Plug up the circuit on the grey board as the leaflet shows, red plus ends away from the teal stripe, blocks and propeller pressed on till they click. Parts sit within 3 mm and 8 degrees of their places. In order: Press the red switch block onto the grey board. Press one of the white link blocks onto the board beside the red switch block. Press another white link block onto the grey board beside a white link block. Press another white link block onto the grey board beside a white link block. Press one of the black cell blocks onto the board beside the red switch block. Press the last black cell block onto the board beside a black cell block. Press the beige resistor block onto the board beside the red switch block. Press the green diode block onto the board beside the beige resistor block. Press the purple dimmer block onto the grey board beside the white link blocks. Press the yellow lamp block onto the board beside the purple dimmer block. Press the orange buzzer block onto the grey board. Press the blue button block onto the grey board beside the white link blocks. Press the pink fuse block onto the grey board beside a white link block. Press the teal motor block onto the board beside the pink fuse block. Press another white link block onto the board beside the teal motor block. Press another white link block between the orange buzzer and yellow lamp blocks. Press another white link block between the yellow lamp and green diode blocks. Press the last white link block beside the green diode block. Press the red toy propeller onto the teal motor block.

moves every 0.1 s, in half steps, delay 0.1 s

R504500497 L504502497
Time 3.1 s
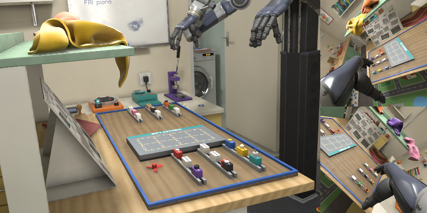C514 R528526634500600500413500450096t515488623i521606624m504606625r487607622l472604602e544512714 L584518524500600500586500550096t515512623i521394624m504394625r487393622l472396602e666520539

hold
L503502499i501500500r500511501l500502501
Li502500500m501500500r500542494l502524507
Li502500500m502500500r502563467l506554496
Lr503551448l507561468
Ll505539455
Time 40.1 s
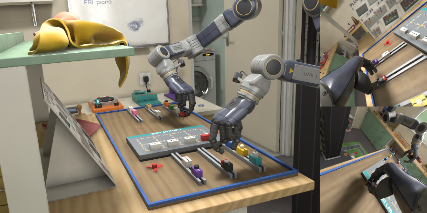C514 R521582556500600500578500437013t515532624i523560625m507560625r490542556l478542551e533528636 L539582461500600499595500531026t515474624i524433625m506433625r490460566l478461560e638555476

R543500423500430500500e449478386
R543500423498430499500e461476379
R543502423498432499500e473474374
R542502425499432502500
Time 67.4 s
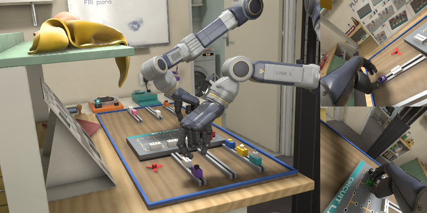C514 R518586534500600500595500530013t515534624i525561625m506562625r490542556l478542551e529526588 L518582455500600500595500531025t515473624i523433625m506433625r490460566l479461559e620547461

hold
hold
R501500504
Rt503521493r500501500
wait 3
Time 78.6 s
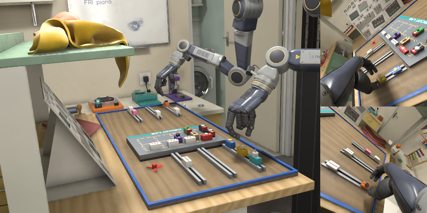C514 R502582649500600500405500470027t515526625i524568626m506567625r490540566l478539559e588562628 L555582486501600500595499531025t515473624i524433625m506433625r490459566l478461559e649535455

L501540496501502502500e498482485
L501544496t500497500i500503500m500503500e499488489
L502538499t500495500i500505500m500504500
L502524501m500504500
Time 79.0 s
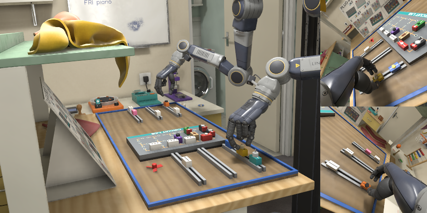C514 R502582649500600500405500470027t515526625i524568626m506567625r490540566l478539559e588562628 L555591485500600500595500530021t515471624i524436625m506435625r490459566l478461559e649533454

L502514501t500496500i500505500m500504500
L502508501t500496500i499505500m500504500
L502506501t500501500i499500500m500502500
Lt501493498i499503499m500502499
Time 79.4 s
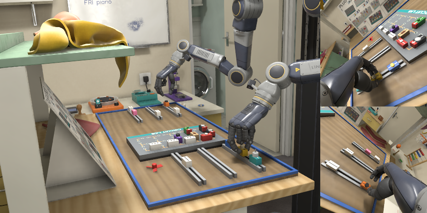C514 R502582649500600500405500470027t515526625i524568626m506567625r490540566l478539559e588562628 L555593485500600500595500530016t515469625i524439626m506438625r490459566l478461559e649534454

Lt502484495i499507497m500505497r500500497l501500498
L502500501t502478492i499510496m500508496
L502484501r500500497l501500497
L502466501i498510497m499509497r500500497
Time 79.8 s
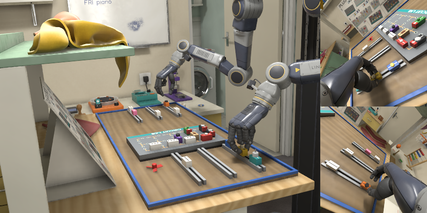C514 R502582649500600500405500470027t515526625i524568626m506567625r490540566l478539559e588562628 L555592485500600500595500531013t515467624i524439625m507438625r490459563l479461557e649534454

L497452503l500500498
L488444511r500500497l500500498
L466456532
L439478553t502481493i498512496m500510496r500499497l500499498
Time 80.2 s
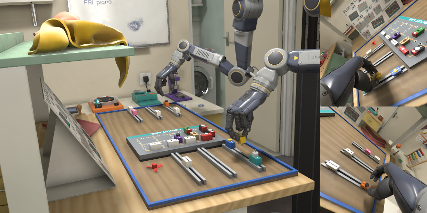C514 R502582649500600500405500470027t515526625i524568626m506567625r490540566l478539559e588562628 L551581488500600500595500530013t515466624i524439626m506438625r490459560l479460554e643535453

L420494569
L409500578r500499498l500499498e369556544
L408502584e366540547
L407502586i499511496r500499498l500499498e367522550
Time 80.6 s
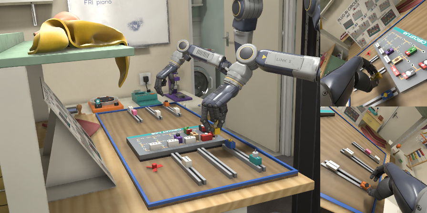C514 R502582649500600500405500470027t515526625i524568626m506567625r490540566l478539559e588562628 L532580504501600500595499531013t515467624i523439625m506439625r490458557l478459552e615547461

L408502584e372502549
L408500582e377484546
L412500577e387474545
L423500568e406472544
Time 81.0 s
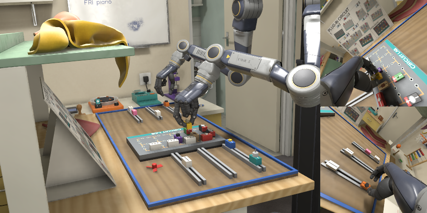C514 R502582649500600500405500470027t515526625i524568626m506567625r490540566l478539559e588562628 L513580522502600500595498531013t515467624i524440625m506439625r490458556l478458551e589545472

L445498547
L468500526
L487514509
L498526499
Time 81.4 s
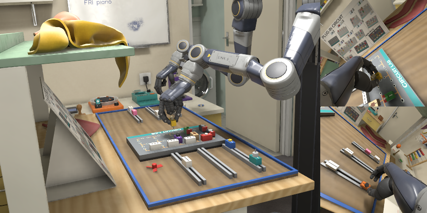C514 R502582650500600500405500470027t515526625i524568626m506567625r490540566l478539559e588562628 L504581530501600500595499531013t515467624i524440625m506439625r490458556l478458551e580542478

L501528498
L501522498
L502514499
hold
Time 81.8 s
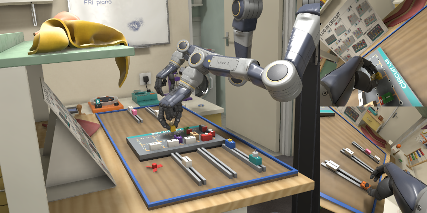C514 R502582649500600500405500470027t515526625i524568626m506567625r490540566l478539559e588562628 L504586530500600500595500530013t515467624i524440625m506439625r490458556l478458551e582543478

hold
hold
hold
L502506499497494503500
L502512499495490509500
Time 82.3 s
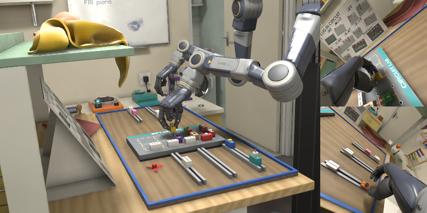C514 R502582649500600500405500470027t515526625i524568626m506567625r490540566l478539559e588562628 L504586529500600500595500531013t515467624i524440625m506439625r490458556l478458551e582544478

L502514499496492507500
L502514499
L502514499
L502516499
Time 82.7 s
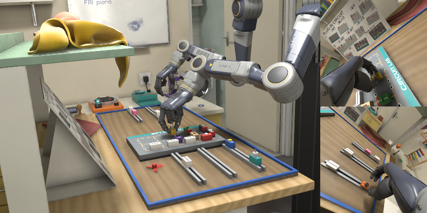C514 R502582650500600500405500470027t515526625i524568626m506567625r490540566l478539559e588562628 L504589529496600498593504536013t515467624i524440625m506439625r490458556l478458551e583545480

L502516499
L502516499
L502516499
L502520499
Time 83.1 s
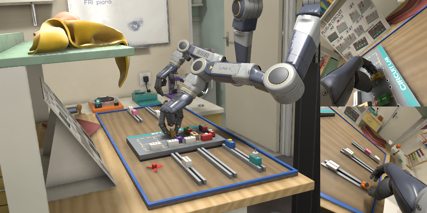C514 R502582650500600500405500470027t515526625i524568626m506567625r490540566l478539559e588562628 L504591529496600498593505535013t515467624i524440625m506439625r490458556l478458551e584546480

L502522499
L504524499
hold
L504522499
hold
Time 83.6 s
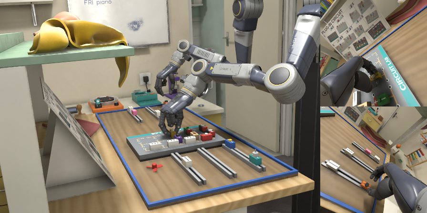C514 R502582649500600500405500469027t515526625i524568626m506567625r490540566l478539559e588562628 L504592529495600498593505535012t514467624i524441625m506439624r490458556l478458551e584546481

hold
R501516498 L504512499t501488497i499505499m500505499
R499532498 L504502499t500499500i500501500m500501500
R499540498 L504500499t500502500i500499500m500499500
R501540498502498501500t500505500i500495500m500496500 L506496502t500502500i500498500m500498500
